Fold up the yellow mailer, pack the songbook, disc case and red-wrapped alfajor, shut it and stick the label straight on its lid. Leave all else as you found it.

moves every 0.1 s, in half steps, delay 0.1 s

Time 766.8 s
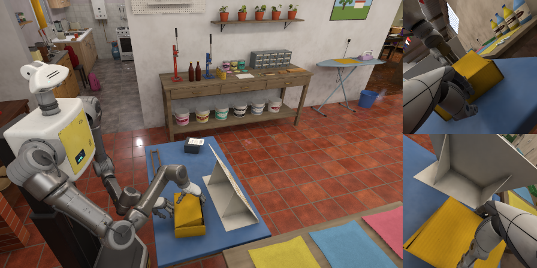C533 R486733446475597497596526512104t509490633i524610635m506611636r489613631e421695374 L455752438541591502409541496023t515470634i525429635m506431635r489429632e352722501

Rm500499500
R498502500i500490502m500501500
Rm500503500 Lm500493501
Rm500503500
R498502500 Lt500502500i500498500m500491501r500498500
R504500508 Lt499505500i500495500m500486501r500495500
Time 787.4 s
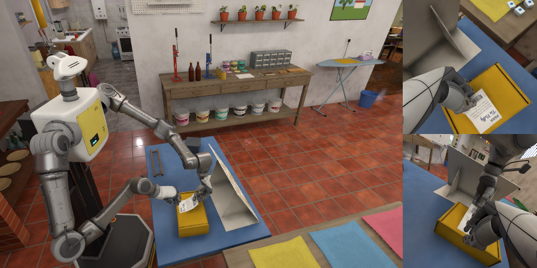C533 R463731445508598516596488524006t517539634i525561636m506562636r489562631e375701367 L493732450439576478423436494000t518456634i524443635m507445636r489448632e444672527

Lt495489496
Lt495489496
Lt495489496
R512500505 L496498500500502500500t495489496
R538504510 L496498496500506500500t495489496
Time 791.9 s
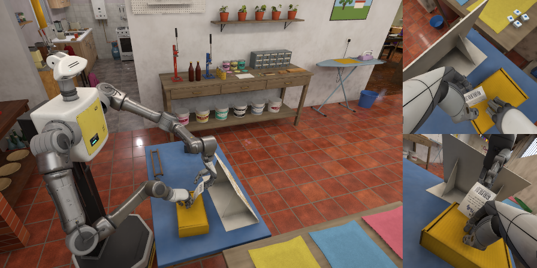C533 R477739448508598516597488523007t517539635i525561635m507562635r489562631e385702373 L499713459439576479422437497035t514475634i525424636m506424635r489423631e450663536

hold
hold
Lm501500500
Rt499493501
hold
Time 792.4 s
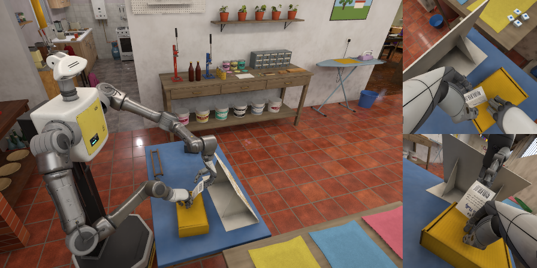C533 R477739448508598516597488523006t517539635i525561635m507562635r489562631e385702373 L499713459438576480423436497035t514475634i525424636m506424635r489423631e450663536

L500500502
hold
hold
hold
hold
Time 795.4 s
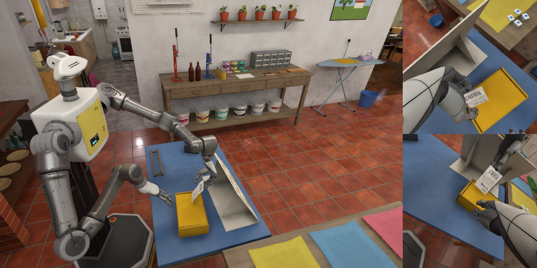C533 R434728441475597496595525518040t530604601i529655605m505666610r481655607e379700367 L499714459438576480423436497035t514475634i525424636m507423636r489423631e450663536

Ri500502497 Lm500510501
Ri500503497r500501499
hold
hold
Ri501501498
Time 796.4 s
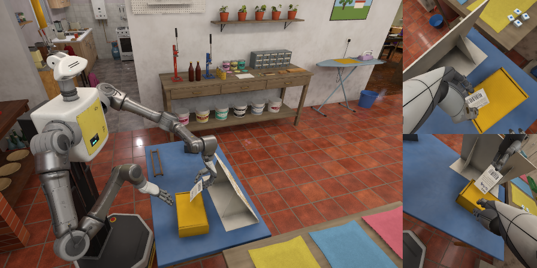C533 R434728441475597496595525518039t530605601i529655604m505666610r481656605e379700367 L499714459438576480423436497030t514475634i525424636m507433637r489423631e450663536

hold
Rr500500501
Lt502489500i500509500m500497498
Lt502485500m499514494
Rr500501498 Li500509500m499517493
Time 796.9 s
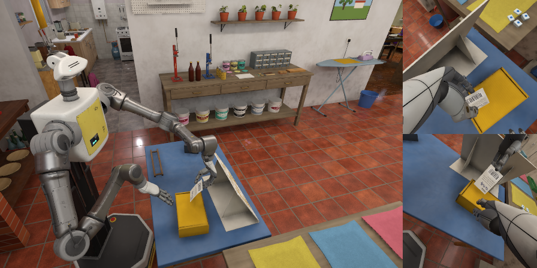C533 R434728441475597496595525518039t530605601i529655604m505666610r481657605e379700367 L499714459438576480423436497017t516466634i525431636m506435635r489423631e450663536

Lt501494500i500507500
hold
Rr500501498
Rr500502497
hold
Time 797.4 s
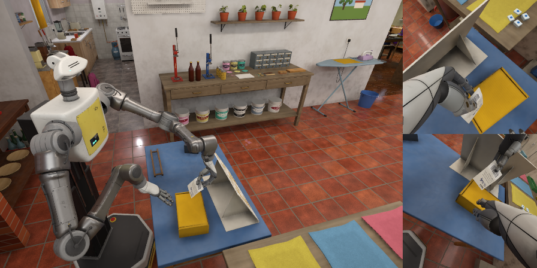C533 R434728441475597496595525518039t530605601i529655604m505666610r481654609e379700367 L499714459438576480423436497001t517461634i525437636m506449630r489423631e450663536

Rr500503497
hold
Rr500503496
Rr500502497
Rr500500499
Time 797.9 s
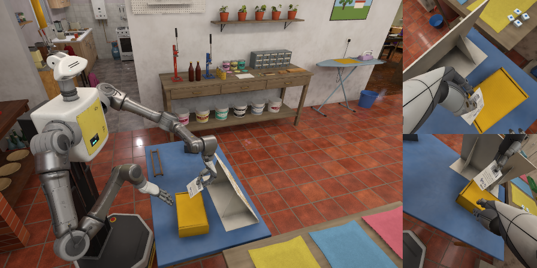C533 R434728441475597496595525518039t530605601i529655604m505666610r481657605e379700367 L499714459438576480423436497001t517461634i525437636m506449630r489423631e450663536

Rr500499501
L490500496t500498500i500504500m501490506r500503500
L477506485500500498500t501496500i500506500r500505500
L465510473500500496500t501496500i500507499
L461512470t501496500r500505500
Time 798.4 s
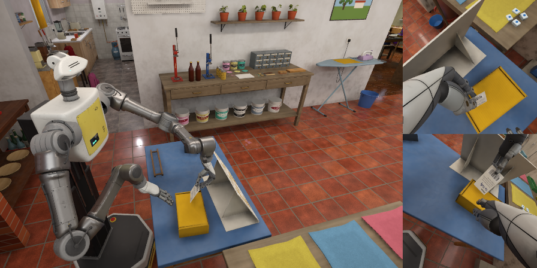C533 R434728441475597496595526518039t530605601i529655604m505666610r481656605e379700367 L495715456439577480422437497000t517458634i525443636m507440635r489428631e449666535

L461512470500500496500t500499499m500501499r500506500
L461512472t500494498i499504499m500503499r500508500
L469516477500500498500t501489495i498506497m500505498r500509500
L486526489t501487495i498507497r500510500
L500534500t501488495r500511500
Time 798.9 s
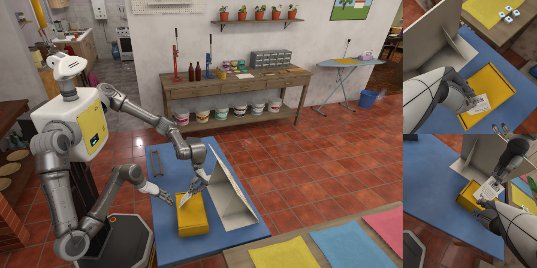C533 R434728441475597496595525518039t530605601i529655604m505666610r481656605e379700367 L488720449441578480421439496000t518456633i525444635m507441635r489440631e446670533

L508538506500500502500t500493498i499505498m499502499
L512536505498500504500t500493498
L516534505498500504500t500493498
L518530505t500493497m500502499
L520524507500500500500t500493497
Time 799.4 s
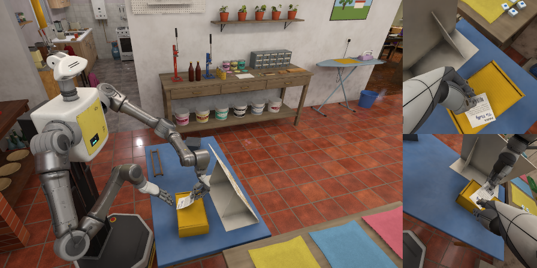C533 R434728441475597496595525518039t530605601i529655604m505666610r481656605e379700367 L492730450438576480423437497000t518456634i525444635m506441635r489447631e445672529

L516518505t500493497
L508508504t500492498
L500500504t500492498
Lt500492498
L498498504500500500500t500493497
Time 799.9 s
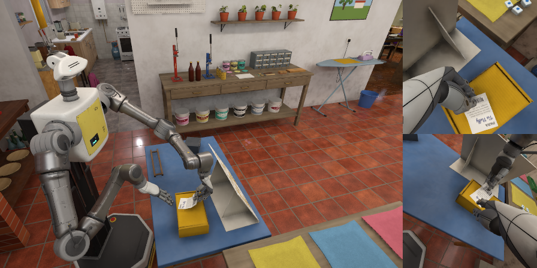C533 R434728441475597496595525518039t530605601i529655604m505666610r481656605e379700367 L494733450438576480423437497000t518456634i525444635m506441635r489447631e445671527

L498498502t499493497
Lt499493497
Lt499493498
Lt499493498
L496496502t499493498
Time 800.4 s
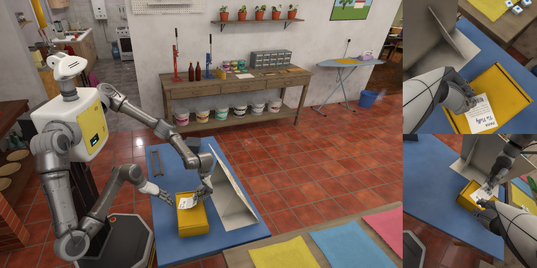C533 R434728441475597496595526518039t530605601i529655604m505666610r481656605e379700367 L494733450438576480423436497000t518456634i525444635m506441635r489447631e445671527

Lt499493498
Lt499493498
Lt499493498
Lt499493497
Lt499493497
L498496504502490500500t499493497
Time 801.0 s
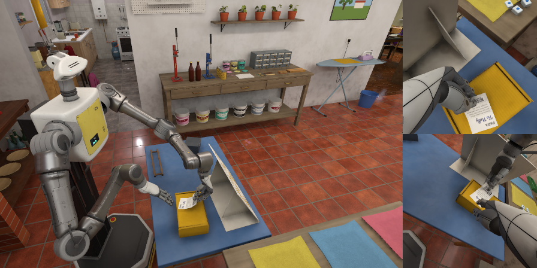C533 R434728441475597496595525518039t530605601i529655604m505666610r481656605e379700367 L494732450438576480423436497000t518456633i525444635m506441635r489447631e445671527

L498496506504480500500t499493498
L496498508506474500500t499493498
L496498508506474500500t499493498
L496498508506474500500t498493498
L498498506506476500500t498493498e500498500
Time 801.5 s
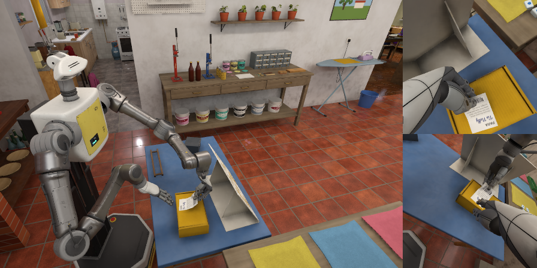C533 R434728441475597496595525518039t530605601i529655604m505666610r481656605e379700367 L494732451444577471426437477000t518456634i525444635m506441635r489447631e444673528

L498498504504484500500t498493498
Lt498493498
Lt498493498
Lt498493497
R500500502 Lt498493497
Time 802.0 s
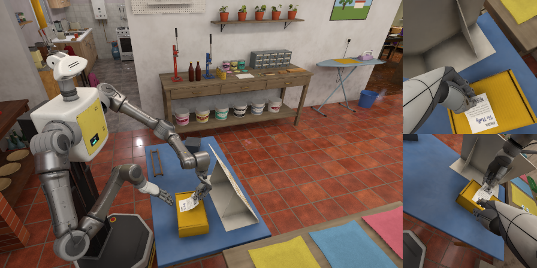C533 R434728441475597496595526518039t530605601i529655604m505666610r481656605e379700367 L494732451446578468427438471000t518456634i525444635m506441635r489447631e444673529

R522508509500500498500 L498498498500502500500t498493497m500503499
R547518514500500494500 L500498494t498493498
R551530514502500490500 L500498496500502500500t498493498
R542538510502500490500 Lt498493498m500502499
R524538507502500492500 Lt498493498
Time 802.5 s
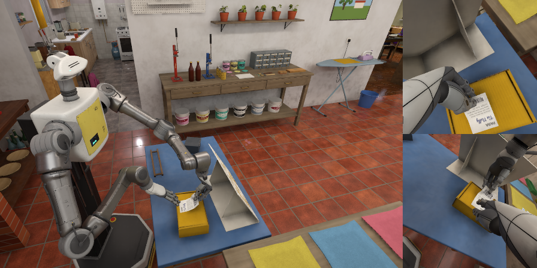C533 R444735444479598496596521518039t530605601i529655605m505666610r481656605e382701370 L495732450445578469427437472000t517456634i525444635m506442635r489447631e444672527

R512534505502500492500 Lt498493498
R504528504 L494500502t498493497
R500522502 L494504502t498493497
R498516500 L494504502t497493498
R498512502 Lt497493498i499504499
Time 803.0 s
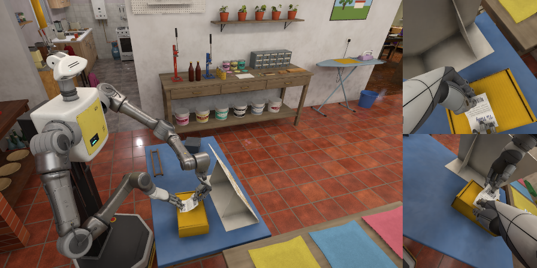C533 R446742444483598497597517518040t530605601i529655605m505666609r481656605e379702370 L494733450445578469427438472000t517456634i525444635m507441635r489447631e444673528

Lt497493498
Lt497493497
Rm500498502 Lt497493497m500503498
Rm500498503 Lt497493497
Rm500497503 Lt498494498m500503499
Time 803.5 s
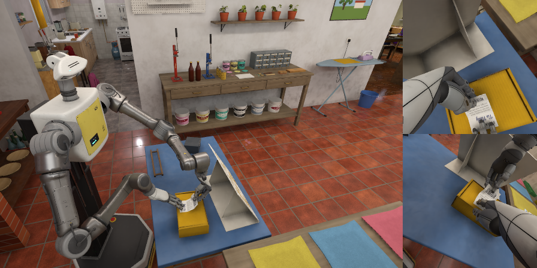C533 R446742444484599497597516518040t530605601i529655605m505667608r481656605e378703370 L494733450445578469427438472000t517456634i525444635m507441635r489447631e444673528

R498504500 Lt499497500i500501500m500501500
R500508500m500497503 Lt500500501i500499500m500499500
R500510502 Lt500501500r500499500
Li500499500m500499500r500498500
R498508500m500496505 L502498502t500501499i500498500m500499500
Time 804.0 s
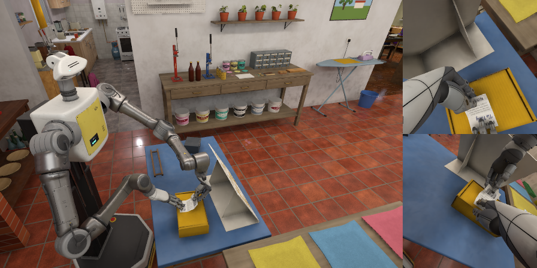C533 R446743444485599498597515518040t530605601i529655605m504668607r481656605e377703371 L493733450445578469427438472000t517458634i525444635m507440635r489446631e444673527

L504498502t500503500i500496500m500497500r500497500
R498506500m500495506 L508498504t499506500i500490500m500494500r500492500
Rm500494507 L510498504t498510500i500485499m500491500r500488500
L516498505t498511500i500482499m500489500r500485500
Rm500492509 L520496507t498511500i500482498m499489500
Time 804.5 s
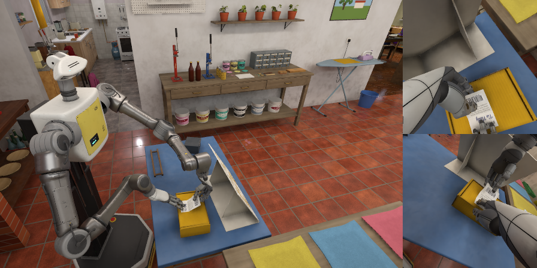C533 R447743444486599498597515518041t530605601i529655605m504669606r481657605e377703371 L496734450445578469427437472022t516467634i524429634m507429635r489433631e444672526

Rm500491510 L522492507i500488499m499491500r500490500
Rm500490511 L524490509i500500501m499493499
L526486509i500505502m500495499
Rm500490511 L522484507i500506501m500498499
Rm500490512 L512478507m501503500
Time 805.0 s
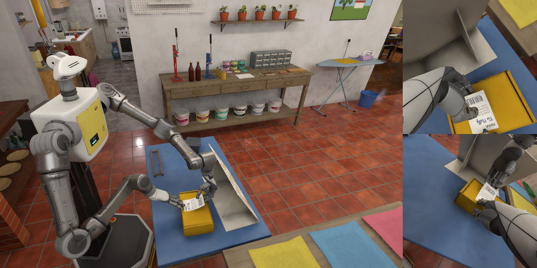C533 R447743444486599498597515518041t530605601i529655605m505668606r481656605e377703370 L502732452445578469427437472037t514474634i524423635m506419635r489423631e446668523

Rm500489512 L507470512
Rm500488513 L503476512m500503501
hold
Rm500488513
Rm500487513
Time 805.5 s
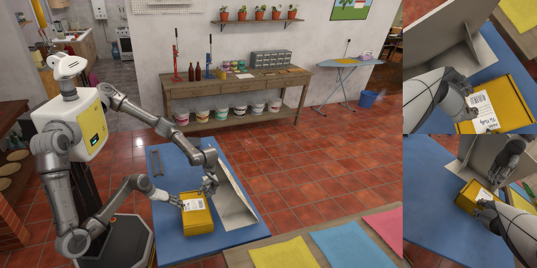C533 R447743444486599498597514518040t530605601i529655605m505668608r481656605e377703370 L504728453445578469427438472035t514475634i524424635m506423636r489423631e447666524

Rm500487513
Rm500487513
Rm500487513
R494506500 L494494506t500503500i500497500m500498500r500497500
R494496500498498508500m500486514 L485472527t499506500i500494500m500494500r500494500
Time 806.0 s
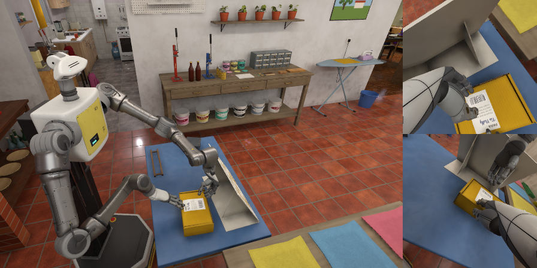C533 R447743444486599498597514518040t530605601i529655605m505667609r481656605e377703370 L503727453445578469427438472036t514475634i524423635m506423636r489423631e447667525

R496486500 L478450549t499509500i500491501m500491500r500491500
R500476502498498510500e534488497 L475442561t498510500i500490501m500490500r500490500
R504472504498500510500e540486498 L471448567500502500500t498511500i500489500m500490500r500489500e503502580
R508476502498500510500m500492506e536488504 L463458576506506492500t498511500i500489500m500489500r500489500
R510482504m500502498 L454466586509508484500t498511500i500489500m500489500r500489500
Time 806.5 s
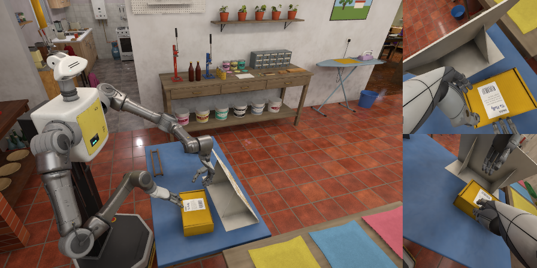C533 R448738444481598497596519519033t530605601i529655605m505652623r481656605e383701370 L497715469448580471424441472067t512490634i525407636m506408636r489407631e447669546

R506488504498500504500m500511490 L448472592509510482500i500493500
L446478594511510482500
Rm500508492 L448480592511510482500
Rm500504496 L448480592511510480500
L448482592511510480500
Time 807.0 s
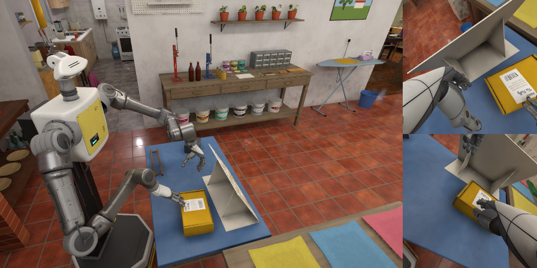C533 R449736445479598496596521519039t530605601i529655605m505665611r481656605e385700371 L484710493463591483412460474082t511498634i525400636m506400636r489400631e439672573

L452484584511510484500
L470488551508506492500
Rm500500499 L489494518
Le504492504
Rm500500499
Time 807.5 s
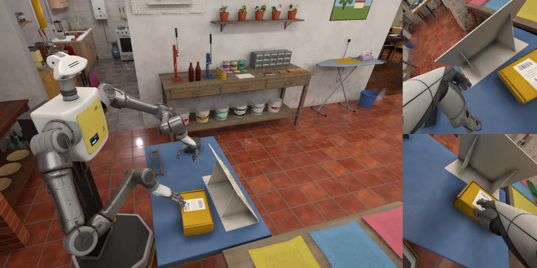C533 R449736445479598496596521519039t530605601i529655605m505666610r481656605e385700371 L478708504470595489408468476082t511498634i525400636m506400636r489400631e434671584

L498498502500500500500
R502498502
R520500505
R538502508
R540508508
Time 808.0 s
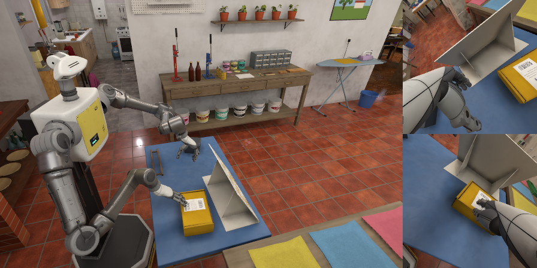C533 R453737445479598496596521519039t530605601i529655605m505666610r481656605e388700372 L478708505470595489408468476082t511498634i525400636m506400636r489400631e434671584

R532514509
R516518505
R504520502
R498520500m500500501
R498518500m500499502
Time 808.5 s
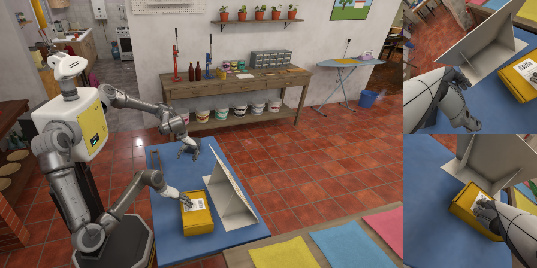C533 R458741447480598496596520519040t530605601i529655605m505668607r481656605e390701374 L478708505470595489408468476082t511498634i525400636m506400636r489400631e434671584

R498514498m500498503 L500500500
hold
Rm500496505
hold
R498504500m500495506
R498494500
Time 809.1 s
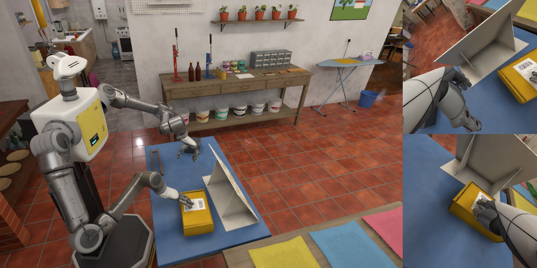C533 R458742447482598496596518519041t530605601i529655605m505669606r481656605e389701374 L478708505470595489408468476082t511498634i525400636m506400636r489400631e434671584

R500484500m500494507
R510478502m500494507
R520478505m500495505
R528488507m500501499
R528502507m500503497
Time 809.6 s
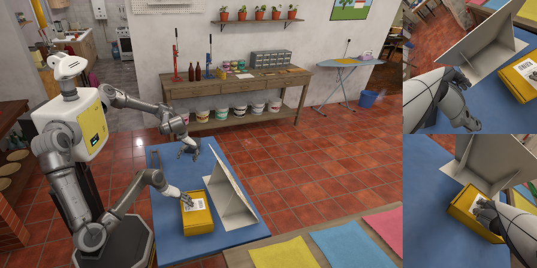C533 R462738447480598496596521519037t530605601i529655605m505662614r481656605e394700376 L478708505470595489408468476082t511498634i525400636m506400636r489400631e434671584

R518514505m500503496
R506520502
R498520498m500501499
R496518498m500499501
Rm500499502
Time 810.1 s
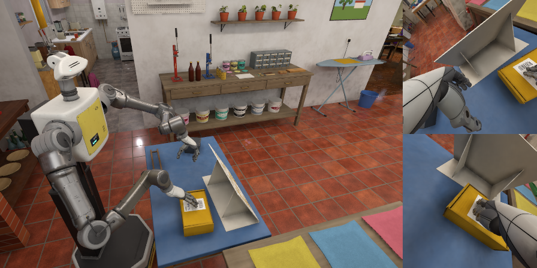C533 R465742448480598496596520519040t530605601i529655605m505667608r481656605e395700377 L478708505470595489408468476082t511498634i525400636m506400636r489400631e434671584

R498510500
hold
Rm499496505
R498504500
R500494500e518490497
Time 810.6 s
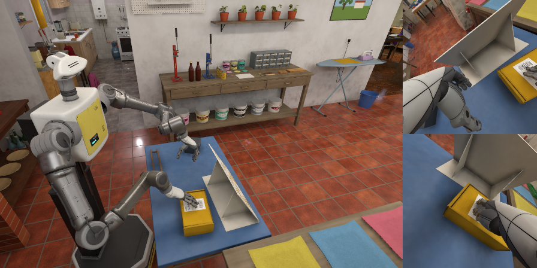C533 R465743448482598496596518519041t530605601i529655605m505669607r481656605e393701377 L478708505470595489408468476082t511498634i525400636m506400636r489400631e434671584

R502482500m500495506
R512476501
R520478503m500496504
R526488507m500500499
R526502507m500502497
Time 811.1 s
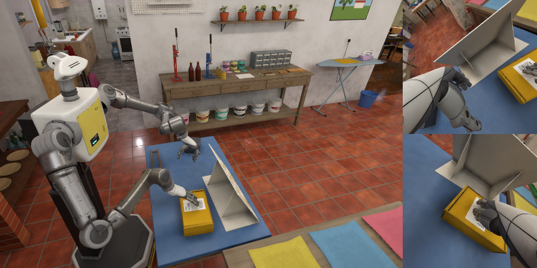C533 R469739449480598496596521519038t530605601i529655605m504663613r481656605e399698378 L478708505470595489408468476082t511498634i525400636m506400636r489400631e434671584

R518512505
R508518502
R500520500
R496518498
R496514498
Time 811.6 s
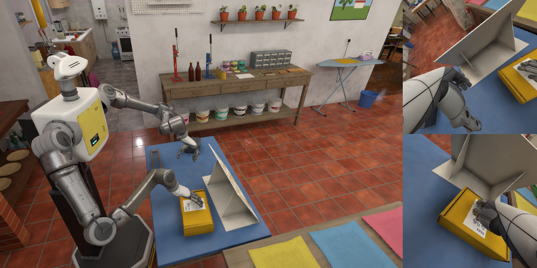C533 R472742449480598496596520519040t530605601i529655605m504667608r481656605e400699380 L478708505470595489408468476082t511498634i525400636m506400636r489400631e434671584

Rm501499502
hold
hold
R498508500m500496505
R496512500m500495506
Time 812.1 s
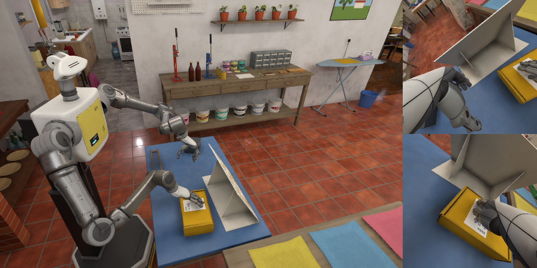C533 R472743449482598496596518519041t530605601i529655605m505669605r481656605e399699380 L478708505470595489408468476082t511498634i525400636m506400636r489400631e434671584

Rm500494507
R496508498
R498494498m500494508
R496476498m500494508
R494454498m500492509
